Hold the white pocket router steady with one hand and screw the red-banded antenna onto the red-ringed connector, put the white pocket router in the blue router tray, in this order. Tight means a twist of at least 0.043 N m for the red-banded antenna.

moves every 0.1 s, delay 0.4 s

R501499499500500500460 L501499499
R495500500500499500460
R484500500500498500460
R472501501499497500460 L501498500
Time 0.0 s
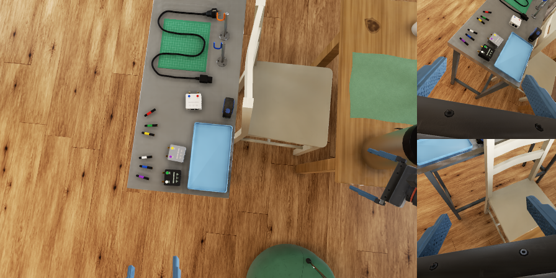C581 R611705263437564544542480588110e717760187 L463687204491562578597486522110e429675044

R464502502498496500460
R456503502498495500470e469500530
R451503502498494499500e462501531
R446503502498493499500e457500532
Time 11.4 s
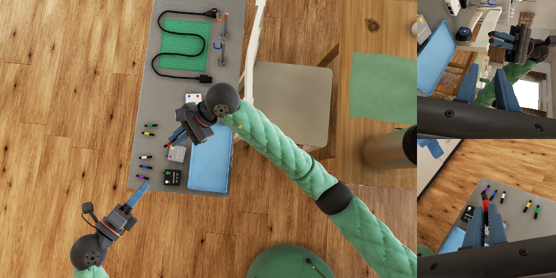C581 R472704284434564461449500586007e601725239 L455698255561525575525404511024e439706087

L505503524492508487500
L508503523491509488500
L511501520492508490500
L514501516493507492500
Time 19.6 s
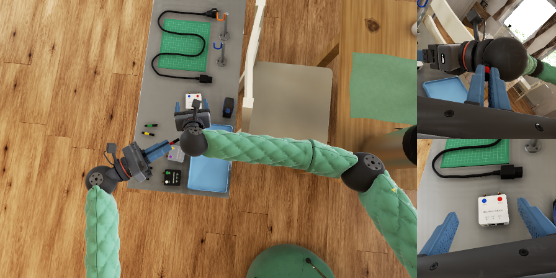C581 R485738325496568574600500505086e611700258 L470703283587507549541435436007e446682131

hold
L505495499501501499500
hold
hold
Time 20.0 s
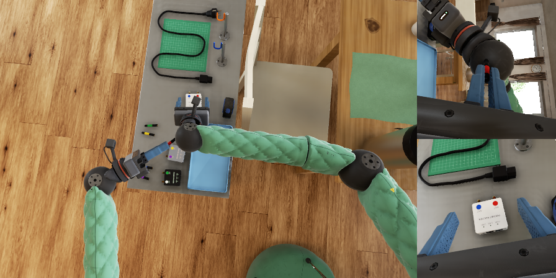C581 R486740328501568574600500499086e610696259 L469704283586509550523405477008e446681131

L496496495e511513512
L487495490e510518508
L482497487e508516506
L483496488e508513507
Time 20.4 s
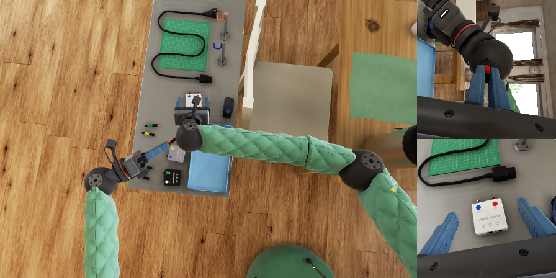C581 R486740328501568574600500499086e610696259 L469704283586508550522405477007e446681130

L490498493e509509510
L498498497e509506514
hold
L502498500
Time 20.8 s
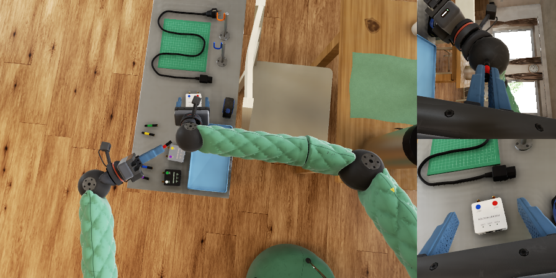C581 R486741328501568573600500499086e610697259 L463703279587507549521405476007e446687128

hold
hold
R501504501e488499496
R501509504e487497496
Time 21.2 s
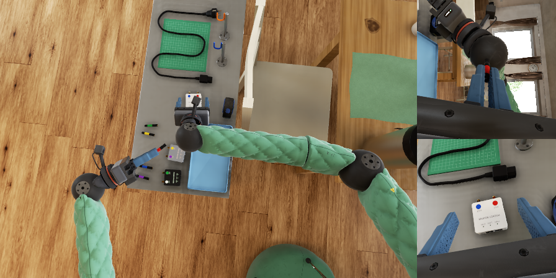C581 R486741328501568573600500499086e610697259 L462703278587507549521405476007e446688127

R500513506e485494496
R499514507e484492496
R500515506499499500500e484491497
R501515505e484493496 L501498499
R501513504e484495495
